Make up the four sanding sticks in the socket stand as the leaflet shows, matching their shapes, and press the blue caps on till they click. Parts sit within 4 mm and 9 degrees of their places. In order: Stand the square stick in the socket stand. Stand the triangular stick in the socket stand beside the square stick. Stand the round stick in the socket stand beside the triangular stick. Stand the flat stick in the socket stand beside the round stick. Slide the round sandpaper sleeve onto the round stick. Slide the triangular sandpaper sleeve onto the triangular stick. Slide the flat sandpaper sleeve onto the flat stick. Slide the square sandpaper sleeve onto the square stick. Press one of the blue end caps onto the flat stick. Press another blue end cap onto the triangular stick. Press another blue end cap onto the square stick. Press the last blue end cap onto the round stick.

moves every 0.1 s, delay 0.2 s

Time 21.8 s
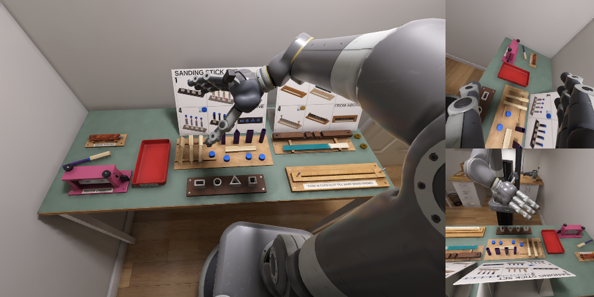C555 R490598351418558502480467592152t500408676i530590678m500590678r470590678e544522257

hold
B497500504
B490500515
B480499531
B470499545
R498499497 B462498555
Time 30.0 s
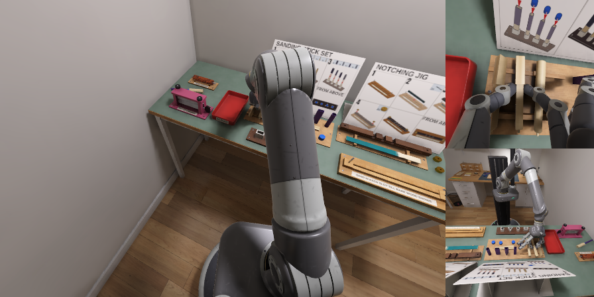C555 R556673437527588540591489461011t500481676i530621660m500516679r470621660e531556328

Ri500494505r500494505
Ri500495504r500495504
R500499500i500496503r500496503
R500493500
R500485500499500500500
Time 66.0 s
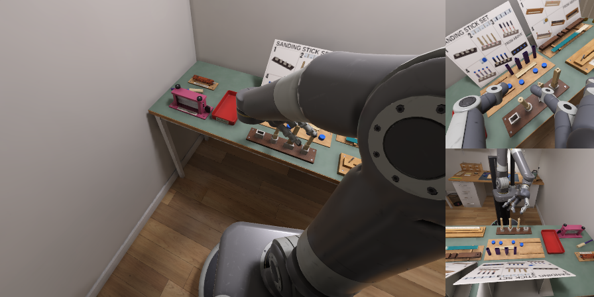C555 R565624380562558553540535415043t500465676i530625657m500532678r470623658e542523268

R514487506517523514500
R514488507516523513500
R514489507516523513500
R514491507517523513500
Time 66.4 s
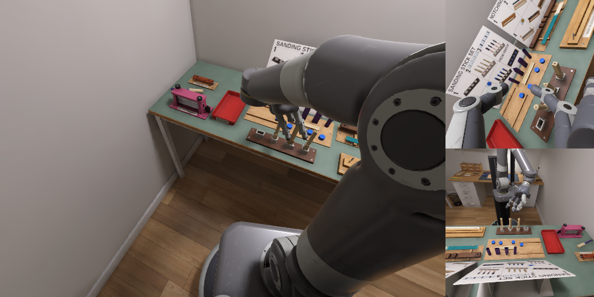C555 R570617383565560546498561421043t500465676i530625657m500532678r470623658e542523269

R514492506518523513500
R515492507518523512500
R515493507517523512500
R514495507517523512500
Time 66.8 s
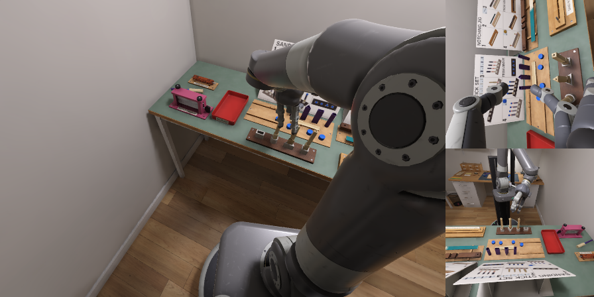C555 R577613386568563538460575447043t500465676i530625657m500532678r470623658e542524273

R514496507517524511500
R515497507517524510500
R516498507518524510500
R515498507518524510500
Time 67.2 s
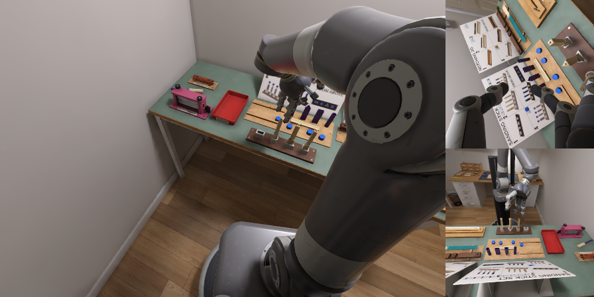C555 R583610389568566530434574488043t500465676i530625657m500532678r470623658e543525278

R514499507518524510500
R514501507517525509500
R515501506517525509500
R514502506517524509500
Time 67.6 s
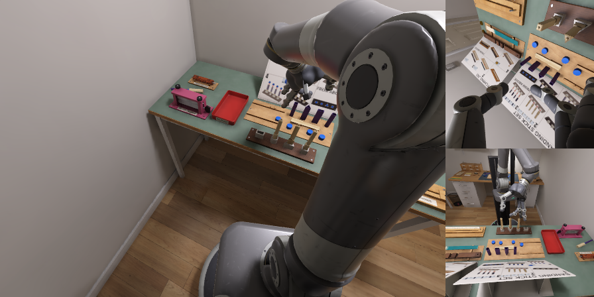C555 R590610392568570523427559534043t500465676i530625657m500532678r470623658e544526284

R514502506517525508500
R514503507517525508500
R514504507517525508500
R514504506517526507500
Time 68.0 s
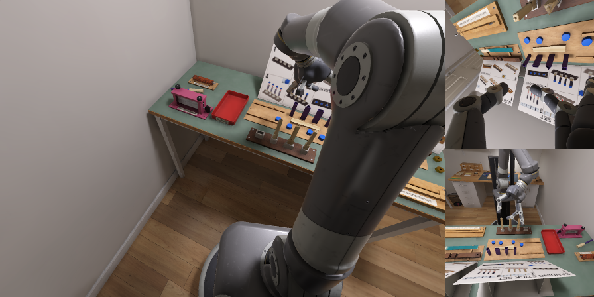C555 R596611394566574516442536573043t500465676i530625657m500532678r470623658e545528290

R513505506517526507500
R512506506517526507500
R513506505516526506500
R513507505516526506500
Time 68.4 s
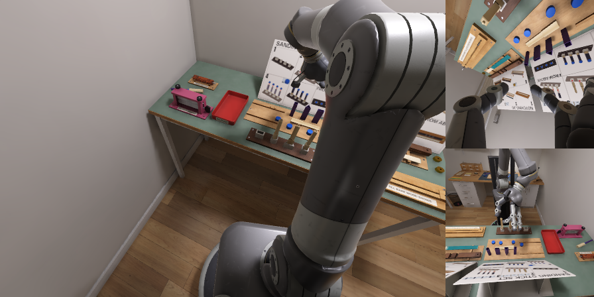C555 R603613397561578509480504598043t500465676i530625657m500532678r470623658e547532298

R512508506516526506500
R512508505516527506500
R512508504516527506500
R512509505515527506500
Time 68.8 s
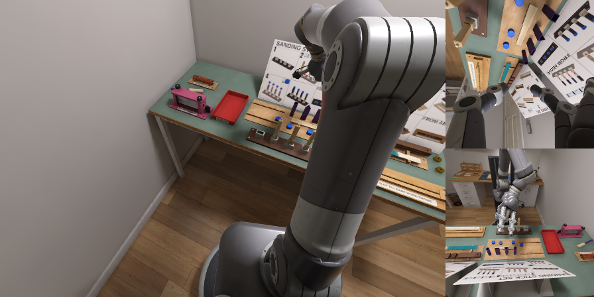C555 R608616400558582505516483597043t500465676i530625657m500532678r470623658e548534302

R512509505515527505500
R511510505515527505500
R510510504514527505500e509507510
R511510504514528505500
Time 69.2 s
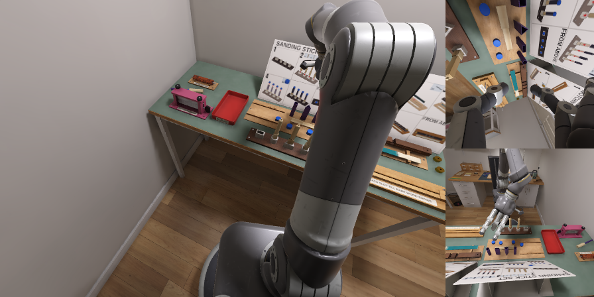C555 R613620402552586501556465575043t500465676i530625657m500532678r470623658e551538308

R511511504514528505500
R510512503513528505500
R510512504513528505500
R509513504513529505500
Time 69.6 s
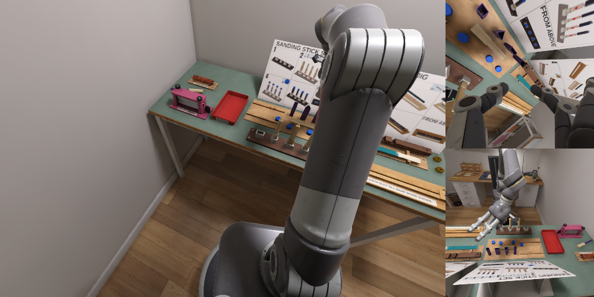C555 R617625403545589499584458535043t500465676i530625657m500532678r470623658e554541313

R509513503513529504500
R508513503512529504500
R509513503512529505500
R509515503512529505500
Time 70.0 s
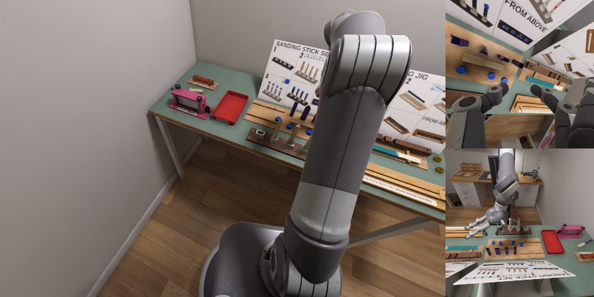C555 R621631405538593498592462486043t500465676i530625657m500532678r470623658e557545318

R509515503511529505500
R507516503511529505500
R507516502511529505500
R507517501510529505500
